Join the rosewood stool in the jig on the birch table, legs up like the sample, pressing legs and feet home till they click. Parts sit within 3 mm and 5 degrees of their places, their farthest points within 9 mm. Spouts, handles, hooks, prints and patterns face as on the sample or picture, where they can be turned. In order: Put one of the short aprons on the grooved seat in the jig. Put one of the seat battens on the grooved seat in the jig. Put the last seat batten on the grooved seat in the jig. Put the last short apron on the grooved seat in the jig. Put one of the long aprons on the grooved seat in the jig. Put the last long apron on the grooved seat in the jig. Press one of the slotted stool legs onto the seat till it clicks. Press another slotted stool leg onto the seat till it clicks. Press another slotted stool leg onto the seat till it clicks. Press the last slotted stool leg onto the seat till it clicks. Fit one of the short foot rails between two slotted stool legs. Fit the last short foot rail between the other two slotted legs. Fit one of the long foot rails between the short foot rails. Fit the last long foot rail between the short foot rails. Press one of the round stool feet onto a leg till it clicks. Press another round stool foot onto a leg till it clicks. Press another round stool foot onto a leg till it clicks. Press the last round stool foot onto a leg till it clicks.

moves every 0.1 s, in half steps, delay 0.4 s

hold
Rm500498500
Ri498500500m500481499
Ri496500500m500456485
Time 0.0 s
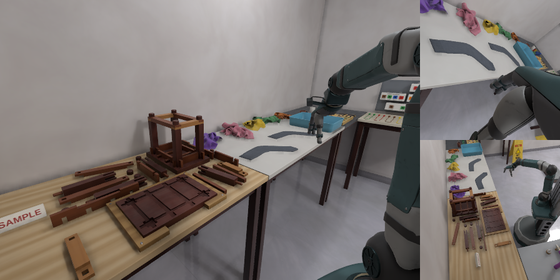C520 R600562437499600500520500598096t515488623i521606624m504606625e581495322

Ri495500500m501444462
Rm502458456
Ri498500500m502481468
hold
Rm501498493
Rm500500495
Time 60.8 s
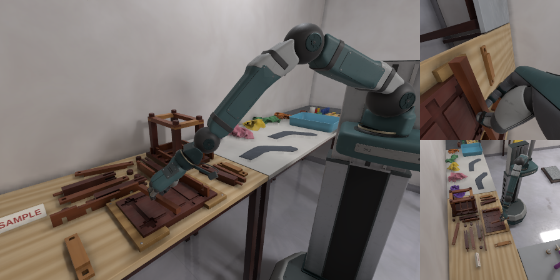C520 R457593387459582541429500429004t516533624i516559625m507545562e558485395

R523526570502510501500
R518526555501508498500
R510522534501506498500
R506520518
R501510505
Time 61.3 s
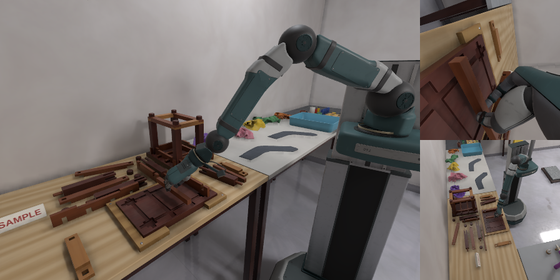C520 R464600408463581546422500437004t516533624i516559625m507545562e557484404

hold
hold
hold
R500500500505496499500
R501498498508492498500
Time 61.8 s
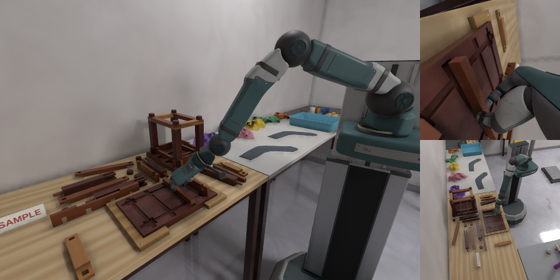C520 R466604414465581547420501440004t516533624i516559625m507545562e556487408

R501498498507494500500
hold
hold
R498506499501498498500
R498512499
R498512499501498498500
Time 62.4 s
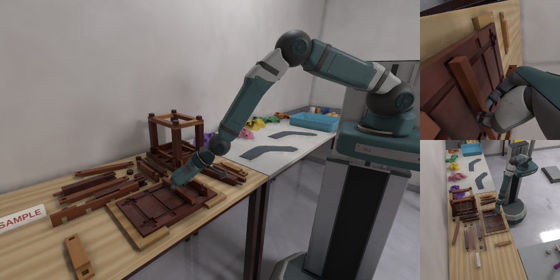C520 R466604414464579549422504437004t516533624i516559625m507545562e556487408

R500510500
R502506501500500500500
R503504502
hold
R503504499
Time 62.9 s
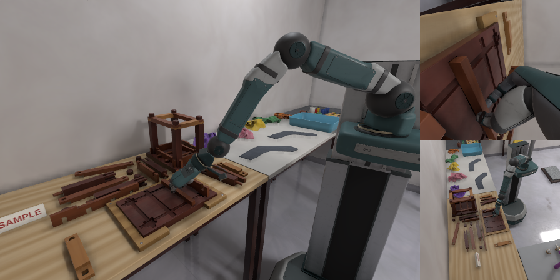C520 R466606414464579550423505436004t516533624i516559625m507545562e555488408

R501504498
R499506497
hold
R500504500
hold
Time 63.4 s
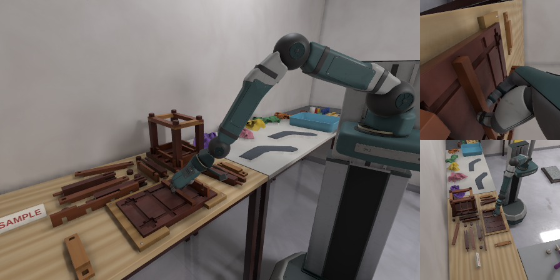C520 R466607414464579550423505436003t516534624i516559625m507545562e555489408

hold
R500502500
Rt501509498i501490497
R500500500t500503499i500497499
Rt500499500i500501500
Rt500497500i500503500
Rt500496500i500504500
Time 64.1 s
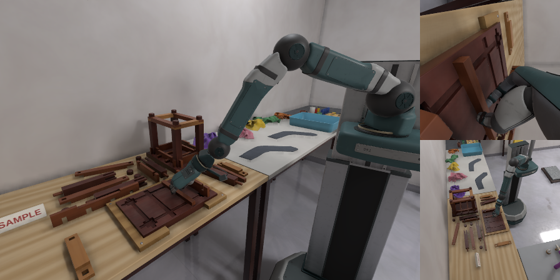C520 R466607414464579550423505436004t516533624i516559625m507545562e555489408

hold
Rt500499500i500503500
hold
Ri500502500
R500492500
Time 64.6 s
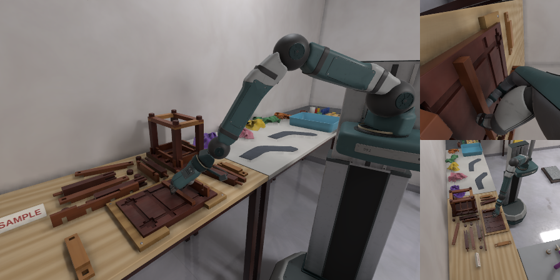C520 R466607414464579550423505436008t516530624i516562625m507545562e555489408

R500482500t500501500i500500501
R504464498i500501500m500499503
R509450494500498500500t500499500i499500500m500498507
R528446477501496503500m500498508
R546450462501492505500m500500504
R554462458501490505500m500500502
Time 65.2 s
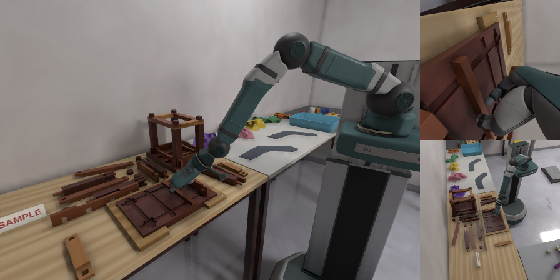C520 R466606414464579550423505436011t516529624i516565626m507545562e556488408

R548472463501492505500m500500502
R533484473501494503500
R519492484501496503500m499500502
R510498492m499500502
Rm500500502
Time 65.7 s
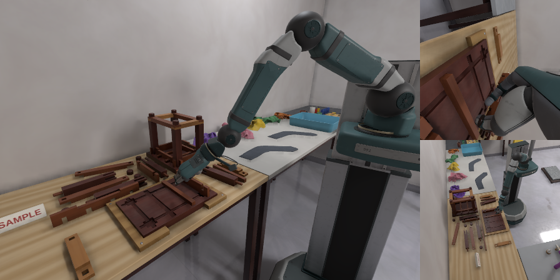C520 R474594407459577549426503433011t515529624i515566626m507543569e562475405

hold
Rm500501502
B499500500
B493500497
B480500492
B465500486
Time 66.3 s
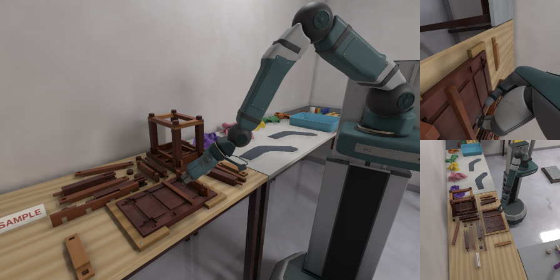C520 R479591403456576548428502430010t516529624i515566626m507542573e565472403

B452501482
B444501478
R500498500 B438501476
B437501476
B439501476
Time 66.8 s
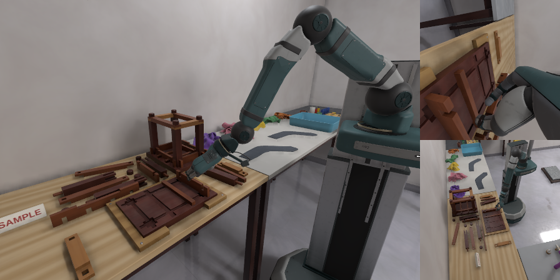C520 R484592415457576549427502432011t516529624i515566626m506543574e569472410

B445501479
B455501483
R499502497 B467501487
B482500493
hold
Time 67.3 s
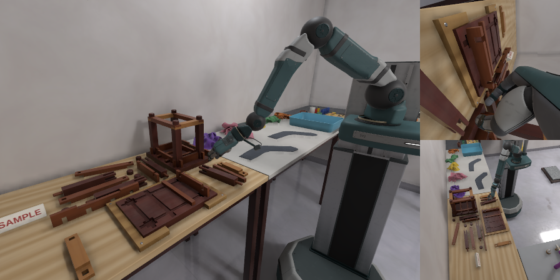C520 R504591454461576552421502439011t516529624i515566626m506543574e587472441

hold
R498500499
hold
hold
hold
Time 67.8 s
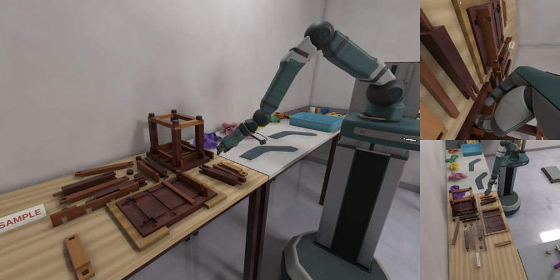C520 R512591468463576553419502441011t516529624i515566626m506543574e596472455

R506506494
R513512489500498500500
R524526479501496503500
R532540470502494504500
R532550470502494504500
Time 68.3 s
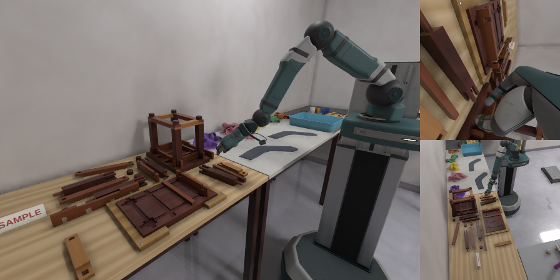C520 R511591467463576553419502441011t515529624i515566626m506543574e596472455

R527552474501494503500
R518542483
R507528492
R501514498
hold
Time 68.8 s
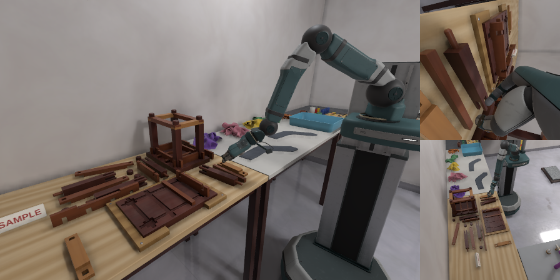C520 R518600461459575552422501438011t516529624i515566626m506543574e594475453

hold
hold
R502506501
R502514501
R500524500
R500530500
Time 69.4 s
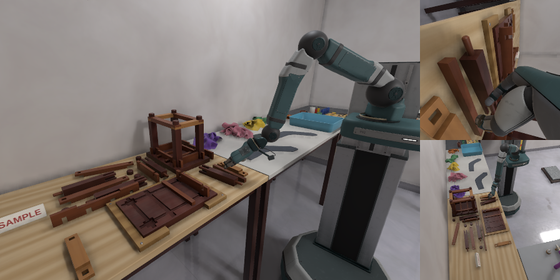C520 R519605460458575552422500437011t516529624i515566626m506543574e591480452

R500526500
R500518500
R500510500
hold
hold
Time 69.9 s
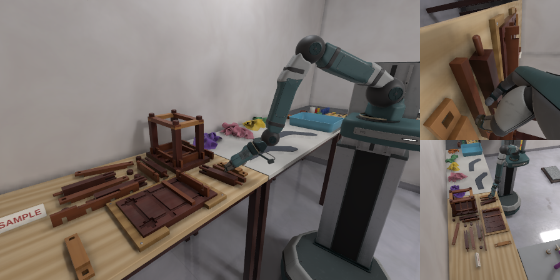C520 R520611460458575552422500437011t516529624i515566626m506543574e589484452

Rt500503501i501494500
R499500502502500501500
Rt500504500
Rt500501500
Rt500506498i501494498m500500499
Rt500510497i501489496m500500497
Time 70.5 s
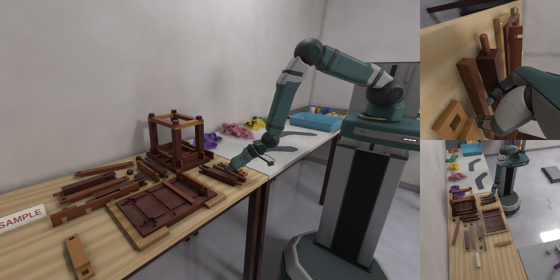C520 R519612460458575552422500437010t516529624i515564626m506543574e588486452

Rt501513496i502487495
Ri502488496m500500497
Rm500500497
Rm500500497
Rm500500497
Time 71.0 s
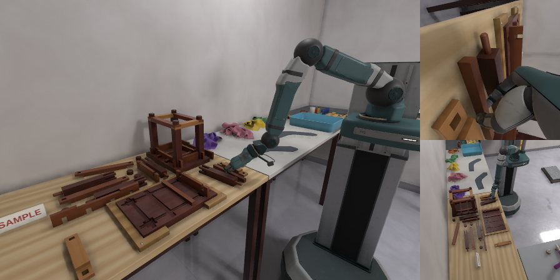C520 R519612460458574552423500437004t516532624i516559625m506543572e588486452

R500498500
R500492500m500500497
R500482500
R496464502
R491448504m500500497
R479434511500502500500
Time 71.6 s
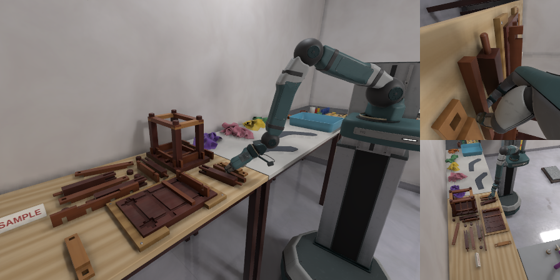C520 R519612460458574552423500437003t516533624i516559625m506544568e588486452

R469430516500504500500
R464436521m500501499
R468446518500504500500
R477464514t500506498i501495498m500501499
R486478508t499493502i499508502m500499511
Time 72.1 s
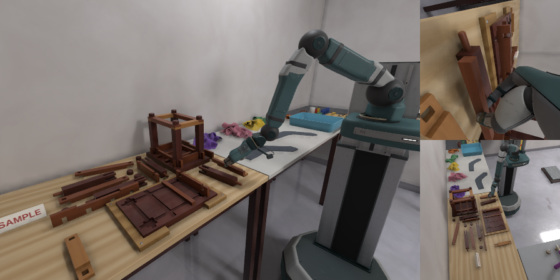C520 R517602461458574552422500437003t516533624i516559625m507544564e592478452

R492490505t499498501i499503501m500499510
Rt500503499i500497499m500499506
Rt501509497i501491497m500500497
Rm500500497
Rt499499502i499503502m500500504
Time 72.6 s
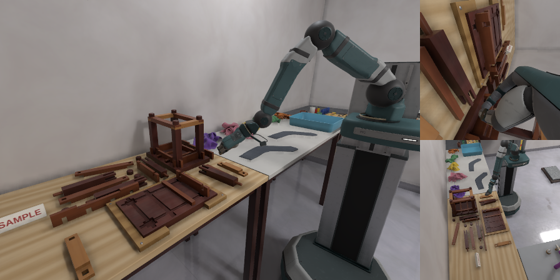C520 R510590465459574553421500439000t516539622i517552623m507544565e596472454

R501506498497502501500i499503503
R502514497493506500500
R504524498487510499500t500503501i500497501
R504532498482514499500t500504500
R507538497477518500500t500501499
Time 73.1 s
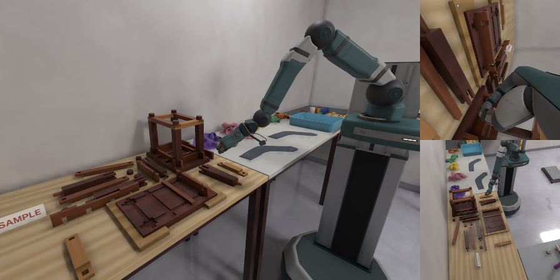C520 R510590465459574553421500439000t516540623i517552623m507543570e596472454

R508542495474522501500t501506498i502492498m500500499
R508544495471522501500i501493498m500500497
R505544496471522501500t501505499i501495498
R504540498477518500500m500500497
R504532498484512500500i501495499m500500497
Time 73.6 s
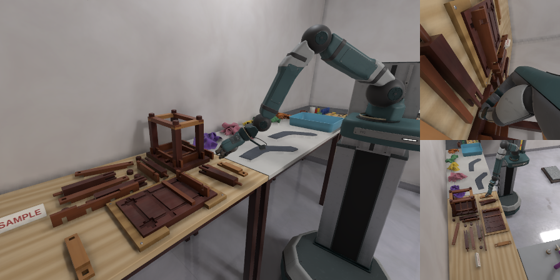C520 R511597464464581547415493448000t515540625i516553626m507543574e594476454

R503522499493506500500t500504499i500501500m500500499
R503516499497502501500i499500500m500500501
R501512498t500506498i500496498m500500501
R501508498i501495498m500500499
R500506500
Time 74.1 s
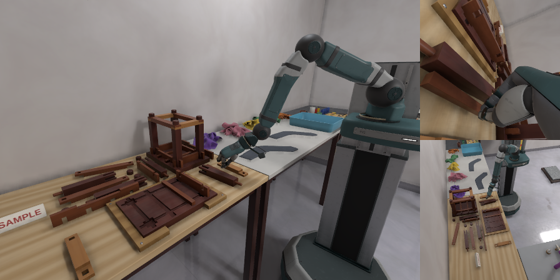C520 R513607463471589534407483466000t515539625i517550625m507543570e589483455

Rm500500498
Ri501495499
hold
hold
hold
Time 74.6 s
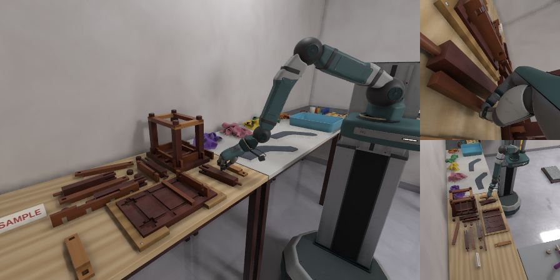C520 R513610463471590533407482467000t515541624i517552626m507543570e588485455

Ri501496499
R503504502t501504499
R505502503498502499500i501497499
R507502504
R508502507
R508504507501500498500t500503498i500498499
R508504507t500502499i500499500
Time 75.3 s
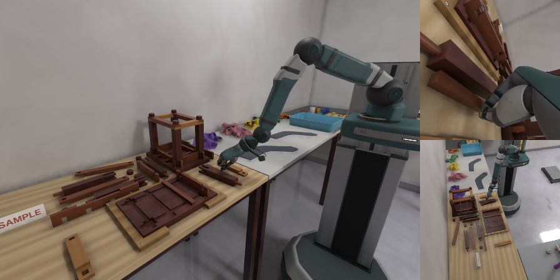C520 R513610463471590533407482467000t515541624i517552626m507543569e588485455

R508504507i500501500m500500502
R508504507500502500500t500504499i501500500
R506504506t501505498i501498499m500500501
R506502506t500504498i500499499m500500499
R506498506i500501500m500500499
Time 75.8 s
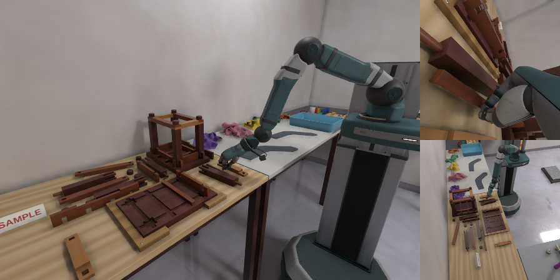C520 R515610464472590533407482468000t515539624i517550625m507543569e589485456

R508494507i500501500m499500500
R508490507500502500500i500501500
R506486506i500500499m500500499
R502482504
R500478500
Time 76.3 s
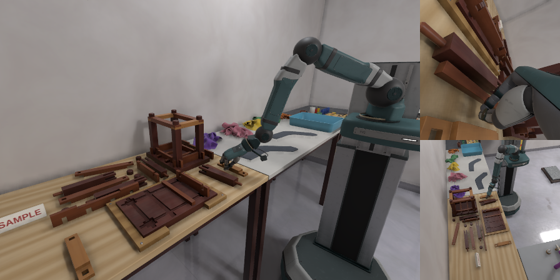C520 R516611466472590534406482469000t514539624i518550625m507543570e589485457

R498478496i500501500
R492480493500498500500
R491484492
R492490493
hold
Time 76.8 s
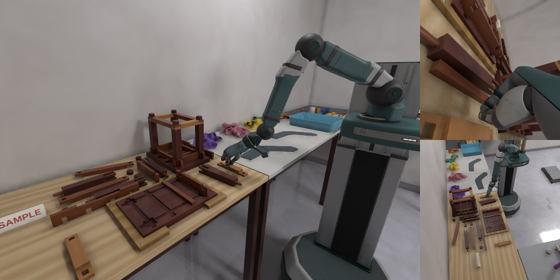C520 R517607467472590534406482470000t514539624i518549625m506543569e591481457

Rt500504499
Rt500504498i500502500
Rt500503498
R500496500t500491501i499515503m500500501
R498494499501498498500t500468503i498536504m500500504
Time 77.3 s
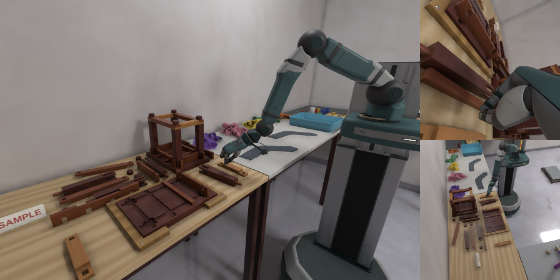C520 R516603465472590534406482469000t514539624i518549625m506543569e592479456

R491494492504496498500t500455501i498546501m500500505
R482498487507492497500t501462499i499541497
R476502481509488496500i499524496
R474504477513484494500t500493498i499511497m500500501
R472506474514482492500t500499500
R471508475515480490500t500501500
R471510475515480490500i500502499
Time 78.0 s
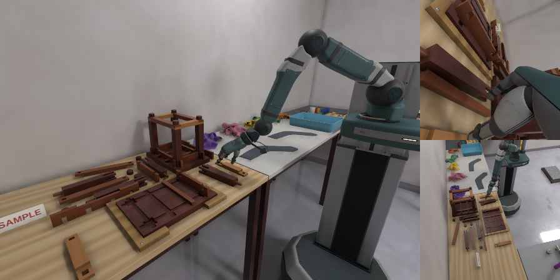C520 R514602464472590535407484466053t514499626i516590628m506543573e592478456

R472512474516480493500
R473514475513482494500t500501500
R476516478513484494500
R480516483509488496500t501501500i500504499
R487520487504492498500
